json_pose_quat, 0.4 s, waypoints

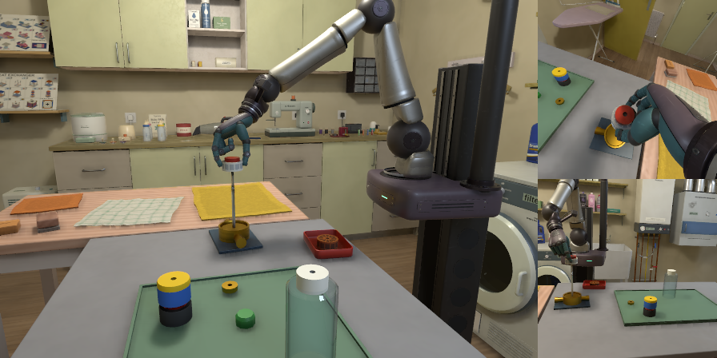R 560 65 1035, -5 40 -91, 99 13 0, 31, tips 15 14 124, 15 76 125, 6 45 63, -10 43 56, -22 42 51. Base. Camera 549 941 1187, -9 -97 -22, -100 10 0
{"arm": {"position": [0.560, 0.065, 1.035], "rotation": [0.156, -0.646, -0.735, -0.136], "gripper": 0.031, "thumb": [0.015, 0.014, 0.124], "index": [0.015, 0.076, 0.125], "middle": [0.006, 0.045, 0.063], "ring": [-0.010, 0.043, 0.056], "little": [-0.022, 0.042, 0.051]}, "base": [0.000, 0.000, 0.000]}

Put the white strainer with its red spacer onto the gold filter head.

{"arm": {"position": [0.560, 0.066, 1.025], "gripper": 0.016, "thumb": [0.016, 0.033, 0.121], "index": [0.017, 0.058, 0.121], "middle": [0.006, 0.044, 0.063], "ring": [-0.011, 0.043, 0.056]}}
